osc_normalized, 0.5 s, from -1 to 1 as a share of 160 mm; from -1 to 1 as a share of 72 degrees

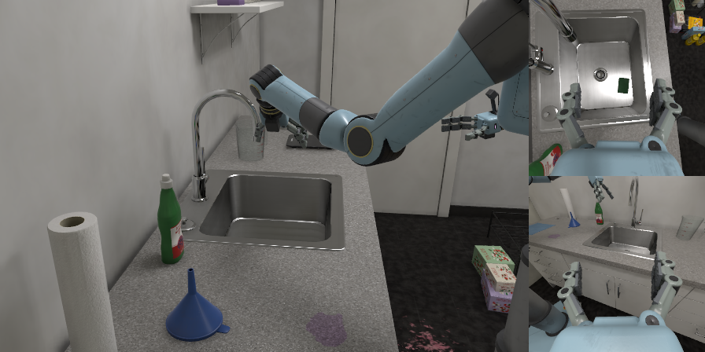R 466 -353 1129, 40 90 -15, 91 -41 3, 104. L 648 184 1157, 36 -49 -79, -78 -62 3, 104. Camera -293 953 1537, 74 -56 -37, -60 -80 -1

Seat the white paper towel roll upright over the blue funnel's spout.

[0.000, 0.000, 0.000, 0.000, 0.000, 0.000, -1.00, -0.117, 0.681, 0.096, 0.009, -0.005, 0.251, -0.99]
